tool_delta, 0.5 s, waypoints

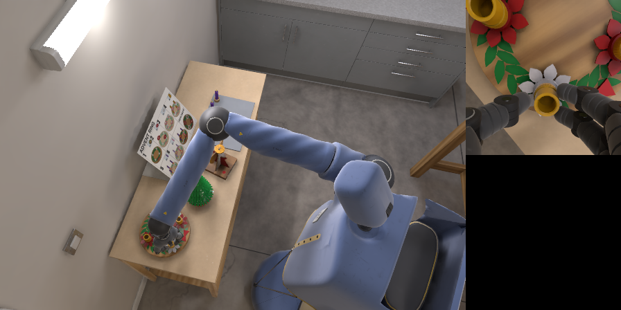R -278 1500 358, 0 100 1, 76 0 66, 28, tips 0 -26 176, 15 25 178, -15 24 178. Base. Camera 1576, 1 87 49, 100 -1 0

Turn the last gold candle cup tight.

R498501499500500379499t500500500i500500500m500499500 B500500500
